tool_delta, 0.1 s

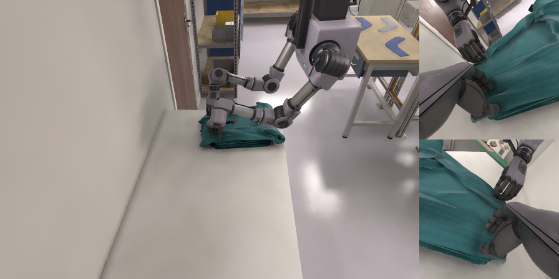R -19 992 1317, 0 100 0, -13 0 -99, 36, tips 15 21 124, 23 72 125, 5 72 125, -13 73 122, -33 73 110. L -13 987 1122, 0 100 0, 18 0 -98, 36, tips 15 -21 125, 23 -72 125, 5 -72 125, -13 -73 122, -34 -73 110. Base. Camera 1868, -4 67 74, 100 6 0

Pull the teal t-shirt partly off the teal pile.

R501500503500500500501t500500500i500500500m500500500r499501500l500500500 L500500501500500500499t500500501i500500500m500500500r499499500l500500500
